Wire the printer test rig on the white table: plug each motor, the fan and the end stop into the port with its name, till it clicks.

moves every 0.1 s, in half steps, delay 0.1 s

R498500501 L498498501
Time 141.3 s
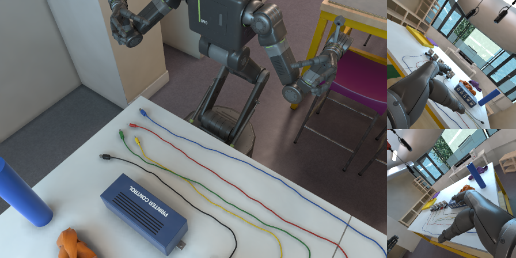C552 R446651487578518441441491420096t515488623i521606624m504606625r487607622l472604602e419715573 L584660433406513468469512594096t515512623i521394624m504394625r487393622l472396602e606732490

Lm500502500
Li498500500m500519499r500511501l500502501
Li496500500m500544485r500542494l502524507
Li495500500m501556462r502564467l506554496
Lm502542456r503552448l507562468
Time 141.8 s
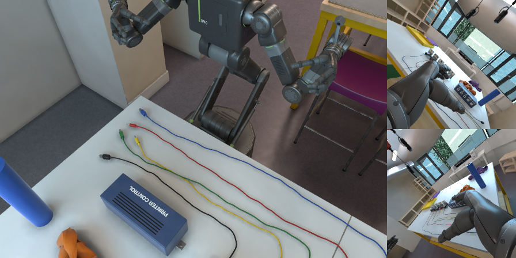C552 R447651487578518441441491420096t515488623i521606624m504606625r487607622l472604602e419715573 L584660433406513468469512594081t515512623i517394624m504438610r488436614l474422609e606732490

Li498500500m502519468r502525456l504538454
Lm501504487l502512462
Lm501501494r500500495l500500484
Lm500500495r500499495l501500495
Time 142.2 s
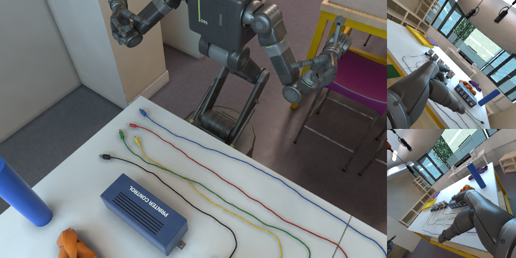C552 R447651487578518441441491420096t515488623i521606624m504606625r487607622l472604602e419715573 L584660433406513468469512594072t515512623i516395624m506456578r490461571l479461562e606732490

R498492501e491488513 L498492501
R499480502e480462531 L499480502e510482512
R499462502e473436545 L499462502l500500499e516464518
R497448505e473420545 L497448503e520450519
